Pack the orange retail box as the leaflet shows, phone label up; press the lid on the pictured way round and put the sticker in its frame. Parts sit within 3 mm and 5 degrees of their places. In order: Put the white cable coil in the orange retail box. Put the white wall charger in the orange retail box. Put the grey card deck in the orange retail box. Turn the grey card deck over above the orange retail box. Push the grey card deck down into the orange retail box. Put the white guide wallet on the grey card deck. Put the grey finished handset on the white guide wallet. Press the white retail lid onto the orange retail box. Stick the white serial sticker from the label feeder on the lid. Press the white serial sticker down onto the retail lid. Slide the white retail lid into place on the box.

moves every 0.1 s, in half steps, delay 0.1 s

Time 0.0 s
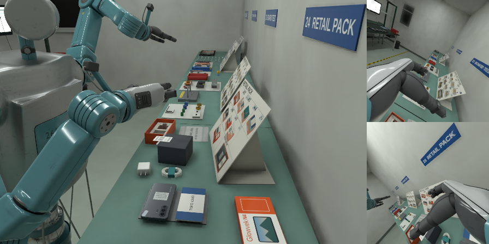C522 R481547420481516597598496520096t515488623i521606624m504606625e421593343 L488527549583538541545497411096t515512623i521394624m504394625e413493556

hold
L500502500
L502510501496502501500
L504522499487502502500e499508508
L507538498477504505500e498510512
L511552493468506506500e500516519
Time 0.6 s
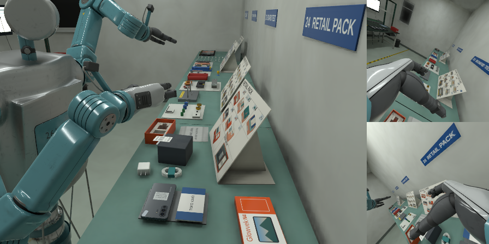C522 R481547420481516597598496520096t515488623i521606624m504606625e421593343 L488530549583540538544493411096t515512623i521394624m504394625e413494557

L510566489457506506500e501522526
L509578480449506505500e500528530
L508586467440506506500e501534532
L507592451430506507500e502540537
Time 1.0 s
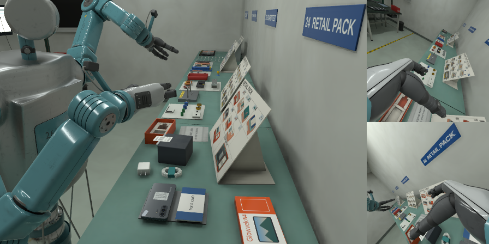C522 R481547420481516597598496520096t515488623i521606624m504606625e421593343 L490544546583551521541468415096t515512623i521394624m504394625e413498562

L507590434421502508500e505546540
L502582418412500509500e507552539
L499570402406496509500e507558541
L497552389399492508500e509562539
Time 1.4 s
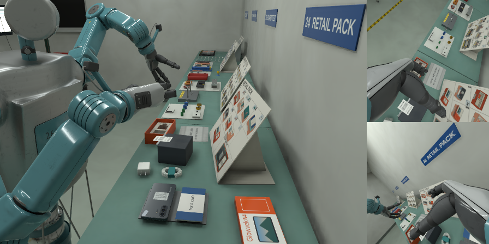C522 R481547420481516597598496520096t515488623i521606624m504606625e421593343 L492564531581557487542428445096t515512623i521394624m504394625e414508570

L498530380393488513500e514568537
L503504378390482516500e518570534
L508480384387478519500e521578529
L514460397385474525500e525582526
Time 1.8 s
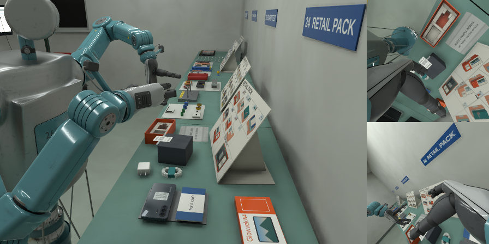C522 R481547420481516597598496520096t515488623i521606624m504606625e421593343 L492570504581539457550415515096t515512623i521394624m504394625e417521577

L522446414387470530500e529582519
L531440432390466535500
L540442453395466539500
L548448473400464543500
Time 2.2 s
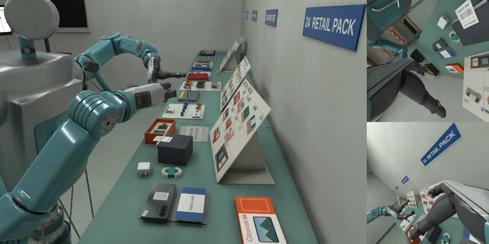C522 R481547420481516597598496520096t515488623i521606624m504606625e421593343 L497559486587516453550468581096t515512623i521394624m504394625e423537582

L555464490406464549500
L558484499413464552500
L558502504422466553500e542570483
L553522506430466553500e542558479
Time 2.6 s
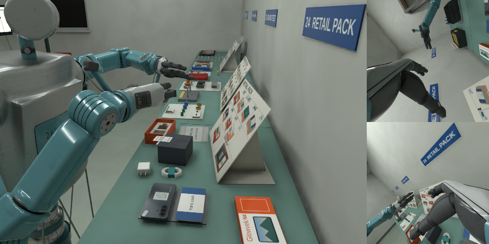C522 R481547420481516597598496520096t515488623i521606624m504606625e421593343 L509551483592519466522545587096t515512623i521394624m504394625e431553581

L543536505439468552500e538552477
L535552502449470552500e537548475
L528558499457474548500e532542477
L518560498465476545500e530532475
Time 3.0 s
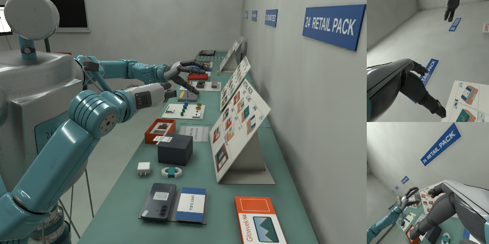C522 R481547420481516597598496520096t515488623i521606624m504606625e421593343 L519559485587541474479580556096t515512623i521394624m504394625e439565576

L510558495472478541500e527528478
L505554493481482536500e523526478
L501548492485486531500e519520481
L498540493489488524500e516514485
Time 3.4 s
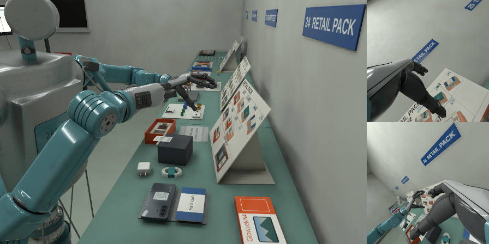C522 R481547420481516597598496520096t515488623i521606624m504606625e421593343 L521572484576561476447579532096t515512623i521394624m504394625e445571572

L498528495492492516500
L499516497496494511500
L498508499
hold
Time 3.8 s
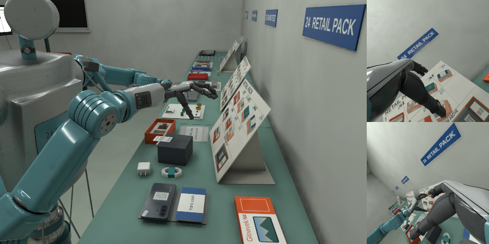C522 R481547420481516597598496520096t515488623i521606624m504606625e421593343 L520579483568569476435572523096t515512623i521394624m504394625e448574569

hold
hold
R500494500 L500494500
R497482501e497478497 L500482500e493506495
R497466501e491458497 L498464499e484506490
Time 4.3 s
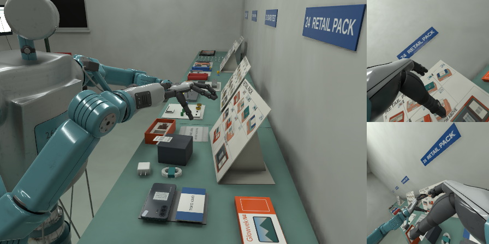C522 R481547420481516597598496520096t515488623i521606624m504606625e421593343 L520579483568570477434572523096t515512623i521394624m504394625e448574569

R496452501e490446499 L497452501e484498486
R498446499e494442498 L497446501501500498500e486492485
R503450499e496446501 L502450501e488490485
R502458501e493452502 L503458499e490486486
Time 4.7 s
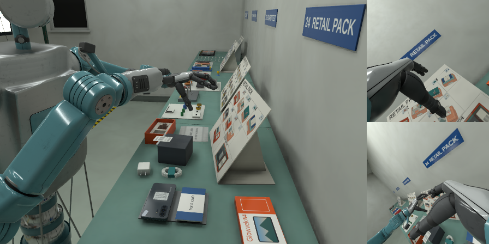C522 R480537420481516597598496520096t515488623i521606624m504606625e420582343 L520569483568569477435572523096t515512623i521394624m504394625e445573566

R500460500e493454502 L500460500e490484486
R500462500e491456501 L500462500e488486485
R501462498e492454504 L500462500e489486483
R503460499e492454504 L500460500e488490481
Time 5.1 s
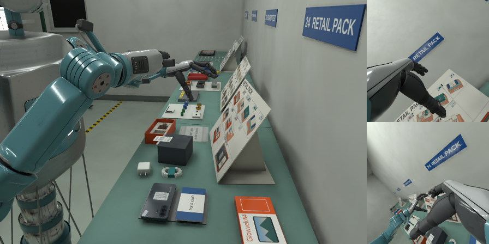C522 R481528420481516597598496520096t515488623i521606624m504606625e418571343 L520560483568569477435572523096t515512623i521394624m504394625e443570563

R502466501e492456504 L502466501499500502500e485494478
R502478501e489466502 L503480499e483502477
R503494499 Le488512481
hold
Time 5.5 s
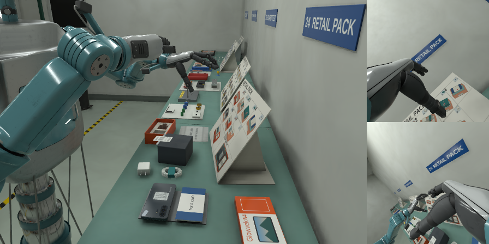C522 R481521420481516597598496520096t515488623i521606624m504606625e416562344 L520553483568570476434572523096t515512623i521394624m504394625e440569558

hold
hold
hold
B500499502
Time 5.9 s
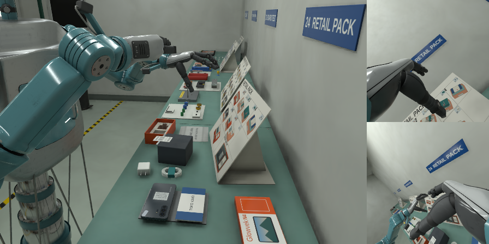C522 R481521420481516597598496520096t515488623i521606624m504606625e416562344 L520553483568570476434572523096t515512623i521394624m504394625e439570557

B501496512
B502490527
B503485543
B504480555
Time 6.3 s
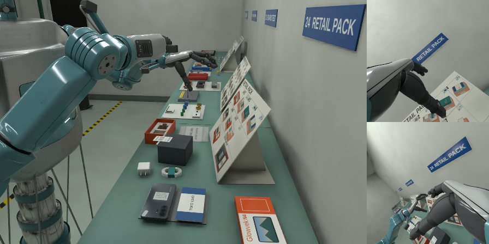C522 R483521422477516596597496524096t515488623i521606624m504606625e420562344 L519553487569570479433572520096t515512623i521394624m504394625e435570558

L500500500 B505477562
B505477565
B505478563
B504480556
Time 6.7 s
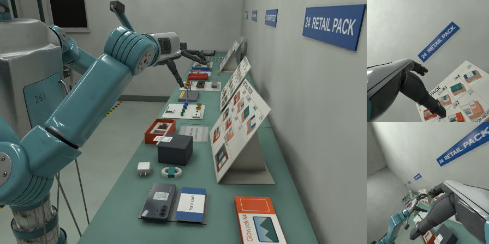C522 R487521433460516590591496541096t515488623i521606624m504606625e440562345 L511553503571570492431572508096t515512623i521394624m504394625e415570558

B503484545
B502489530
B501495514
hold
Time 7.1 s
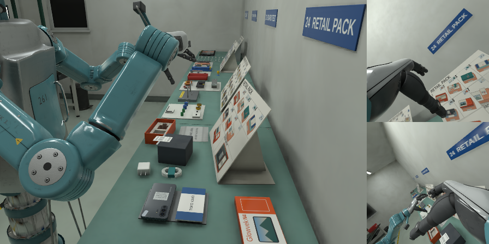C522 R489521442447516584584496554096t515488623i521606624m504606625e455562348 L503553515572570502431572498096t515512623i521394624m504394625e400570555

hold
hold
hold
L499474483511502512500t500499500i500501500m500502500
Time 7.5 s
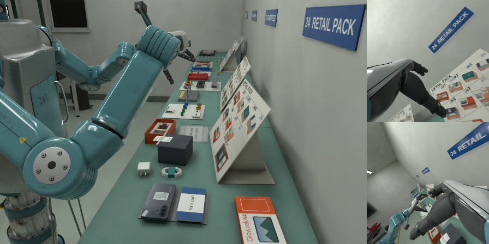C522 R489521442447516583584496554096t515488623i521606624m504606625e456562348 L502553515572570503430572497096t515512623i521394624m504394625e400570555

L496448465521508524500t500493501i500507501m500507500
L494444447531516532500t500489501i500512501m500512500
L488460434535524539500t500485501i500514501m500512500
L487490430534534540500t500487500i500512500m500512500
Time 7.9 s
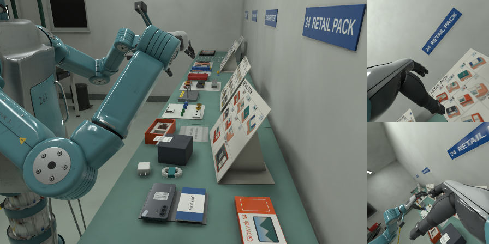C522 R489521442447516583584496554096t515488623i521606624m504606625e456562348 L501546509561579509421560511089t515506624i521402625m504400625e413561555

L488522429530542539500t500496500i500502500m500501500
L490546433525546538500t500484500i500510500m500507500
L489558437521546537500t500497500i500503500m500504500
L490570441517548539500t500490500i500505500m500504500
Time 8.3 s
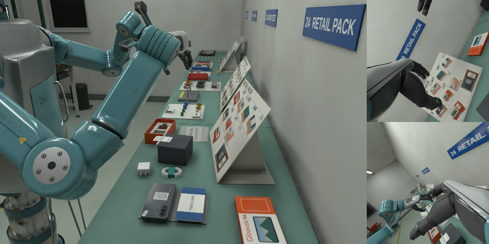C522 R489521442447516583584496554096t515488623i521606624m504606625e456562348 L498549494539591515416529546068t515494625i521412626m504409625e427552549

L492576442515548537500t500504500i500498500m500502500
L492582445509546532500t500504500
L491586450506544527500
L491590455503542521500
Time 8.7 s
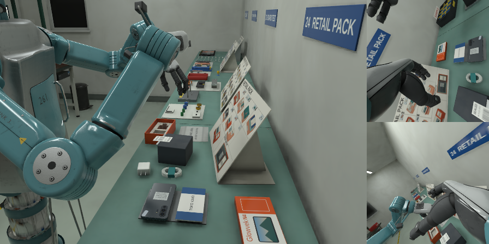C522 R489521442447516583584496554096t515488623i521606624m504606625e456562348 L496566481519597515433501575060t515490625i521415626m504414625e433553542

L493592457500540518500
L493596459498540517500
L493596465497538513500
L494596471494536510500
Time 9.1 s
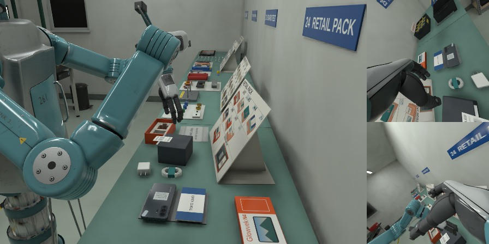C522 R489521442447516583584496554096t515488623i521606624m504606625e456562348 L493586472508599512460492591063t515492625i521414626m504414625e435560536

L494598473492534509500
L494600476492534506500
L496598478492532506500
L496586480492528506500
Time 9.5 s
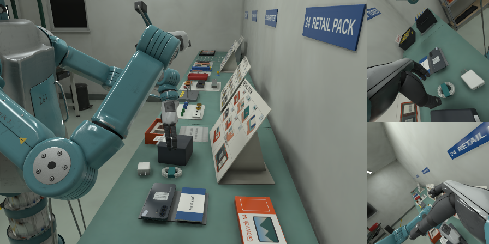C522 R489521442447516583584496554096t515488623i521606624m504606625e456562348 L492607465503600505486495599063t515492625i521414626m504414625e434567529

L496568486493524505500
L498538493496514502500
L500512497
hold
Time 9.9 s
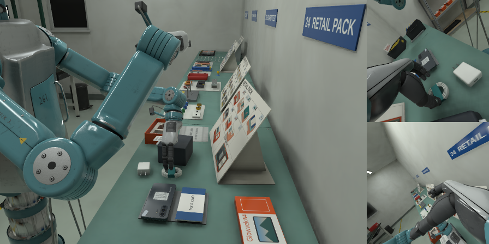C522 R489521442447516583584496554096t515488623i521606624m504606625e456562348 L491622462499600500503500600063t515492625i521414626m504414625e435571521

hold
hold
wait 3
L502512504
L502526504
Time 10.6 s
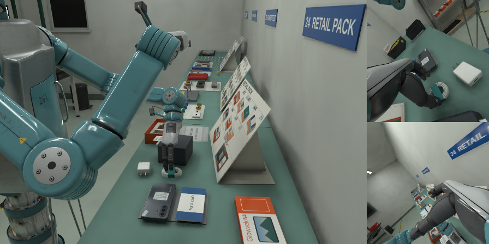C522 R489521442447516583584496554096t515488623i521606624m504606625e456562348 L492622462500600500503500600063t515492625i521414626m504414625e435571521

L500528503
L499524502500500497500
L500524500
L500524500
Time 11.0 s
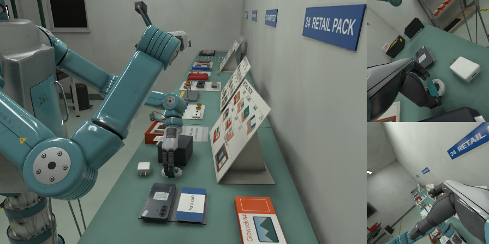C522 R489521442447516583584496554096t515488623i521606624m504606625e456562348 L492628463501600500503500600063t515492625i521414626m504414625e434573520

L500514500
hold
hold
L500502500
L500504500
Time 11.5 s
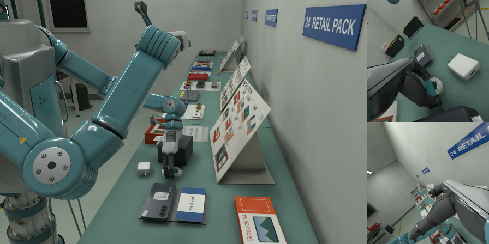C522 R489521442447516583584496554096t515488623i521606624m504606625e456562348 L492630463501600500503500600063t515492625i521414626m504414625e433574519

L500504500
hold
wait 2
L500502500
L500504500
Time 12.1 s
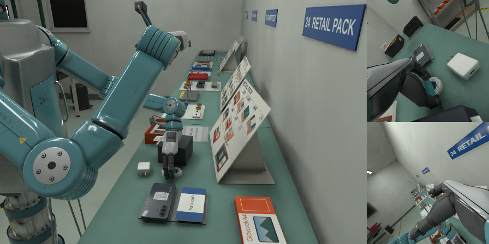C522 R489521442447516583584496554096t515488623i521606624m504606625e456562348 L492631463501600500503500600063t515492625i521414626m504414625e433574519

hold
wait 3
L500502500
L500504500
L500504500
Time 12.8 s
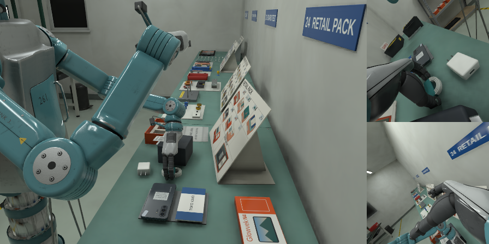C522 R489521442447516583584496554096t515488623i521606624m504606625e456562348 L492632463501600500503500600063t515492625i521414626m504414625e433574519

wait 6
L500502500
hold
hold
Lt500495500i500504500m500506500
Lt500490500i500510500m500510500
Lt500496500i500502500m500501500
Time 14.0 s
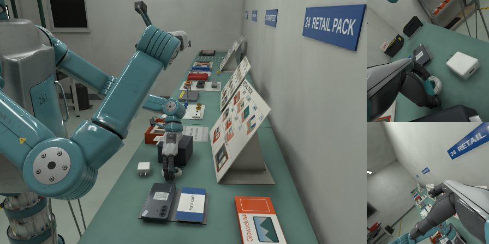C522 R489521442447516583584496554096t515488623i521606624m504606625e456562348 L492632463501600500503500600062t515492625i521415626m504415625e433574519

Lt500490499i500506499m500502499
Lt501484498i500510499m500504499
Lt501483498i500510499m500507499
Lt501485498i500510499m500507500
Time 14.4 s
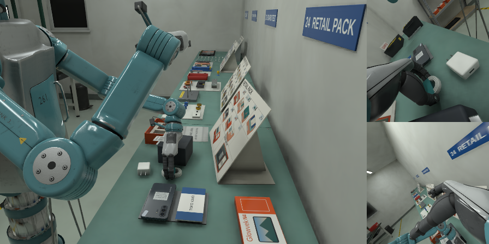C522 R489521442447516583584496554096t515488623i521606624m504606625e456562348 L492632463501600500503500600047t515483624i521422625m504421625e433574519

Lt501485497i500511498m500507499
L500492500
L500476500
L500456500
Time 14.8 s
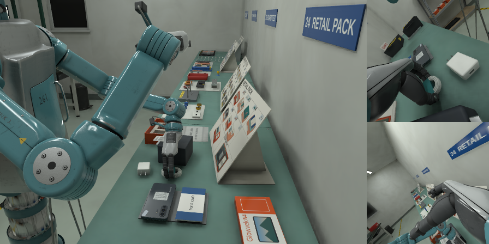C522 R489521442447516583584496554096t515488623i521606624m504606625e456562348 L492631463501600500503500600045t515483624i522423625m504422625e433574519

L499440502500498500500
L498424506502494501500t501485498i499509499
L495410514503488500500
L496402523504484498500
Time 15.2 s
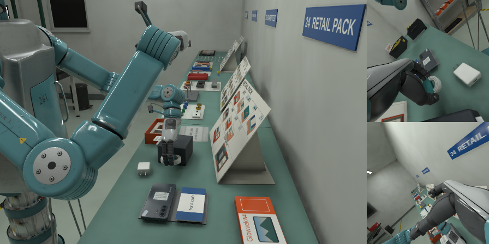C522 R489521442447516583584496554096t515488623i521606624m504606625e456562348 L491617463501600501499499600045t515483624i521423625m504423625e434571523

L493398529506480500500t501486498i500509499m500505499e502462547
L492396530506476500500i500508499
L489396533506474500500t500487498
L489400540507474498500
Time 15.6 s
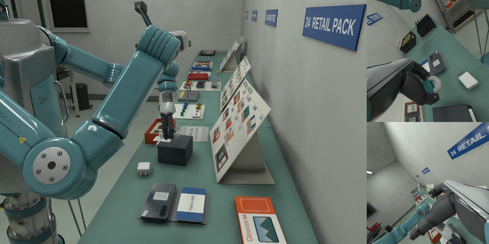C522 R489521442447516583584496554096t515488623i521606624m504606625e456562348 L490595470502600505483495598045t515483624i521423625m504423625e434564533

L488406550508472497500t500488498
L486414559508466497500
L482420569508464494500
L481434576508462494500
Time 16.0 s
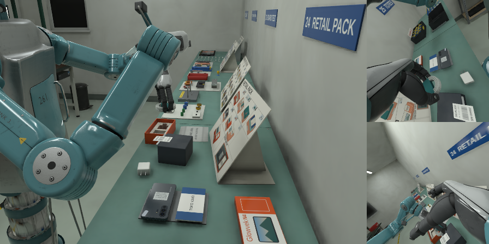C522 R489521442447516583584496554096t515488623i521606624m504606625e456562348 L486575482503599512461490591045t515483624i521423625m504423625e432555542

L480450581509460492500
L480468578509462492500
L484482571508468494500
L482502572508466494500
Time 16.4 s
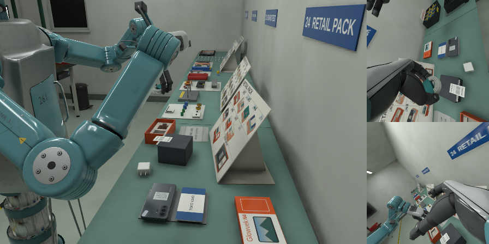C522 R489521442447516583584496554096t515488623i521606624m504606625e456562348 L482565499505598519436488576045t515483624i521423625m504423625e424549554

L480520584509460489500
L479540588509458487500
L479560585510460485500
L482578572511462488500
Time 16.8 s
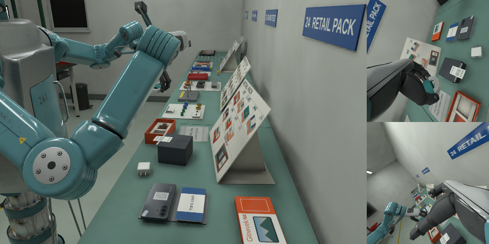C522 R489521442447516583584496554096t515488623i521606624m504606625e456562348 L477571517506596527416491553045t515483624i521423625m504423625e409548563

L487590555508468488500
L490598542506472490500
L490602536506474490500
L491598532506478490500
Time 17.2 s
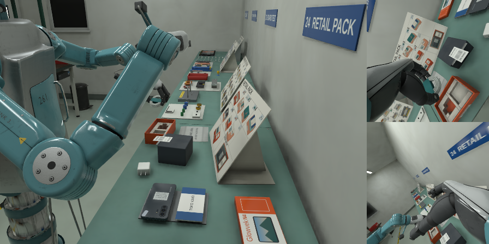C522 R489521442447516583584496554096t515488623i521606624m504606625e456562348 L474590529507594534405496531045t515483624i521423625m504423625e395550567

L493584526505482491500
L495558517502486494500
L498526509
hold
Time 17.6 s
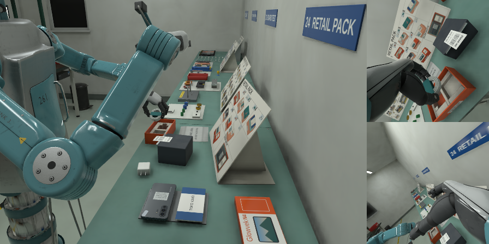C522 R489521442447516583584496554096t515488623i521606624m504606625e456562348 L473606534507592537402500519045t515483624i521423625m504423625e389555566

L500500500
hold
L504512495501500498500
L509532489504498498500e513522488
L509544487
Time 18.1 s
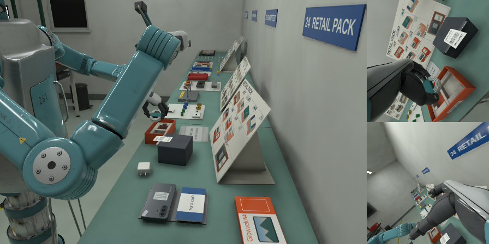C522 R489521442447516583584496554096t515488623i521606624m504606625e456562348 L473607533508592538402500519045t515483624i521423625m504423625e389556566

L507546492503498500500
L503544497
L500540500
L499536502
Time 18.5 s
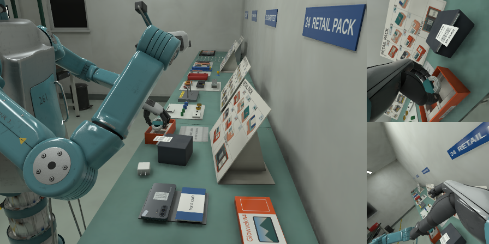C522 R489521442447516583584496554096t515488623i521606624m504606625e456562348 L475616532507591540402500517045t515483624i521423625m504423625e391562563

L500526500
L498516499
hold
L500502500
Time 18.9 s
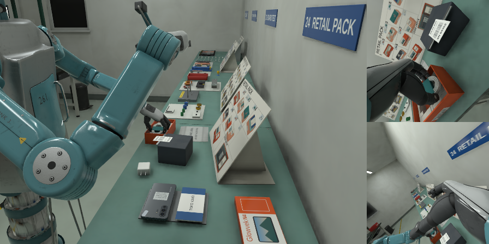C522 R489521442447516583584496554096t515488623i521606624m504606625e456562348 L475622532507591540402500517045t515483624i521423625m504423625e390564561

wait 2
Lt500494500i500504500m500503500
Lt499500500i500501500m500501500
Lt500501500i500499500m500499500
Lt500501500i500498500m500498500
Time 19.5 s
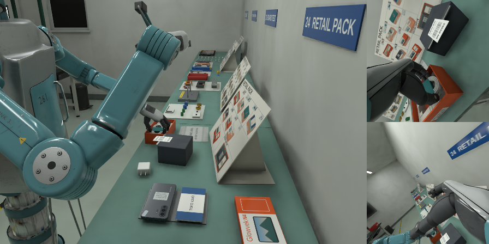C522 R489521442447516583584496554096t515488623i521606624m504606625e456562348 L475623532507591540402500517046t515484625i521423625m504422625e390564561

Lt500501500i500497500m500497500
Lt500502500i500497500m500497500
Lt500503500
Li500499500m500499500
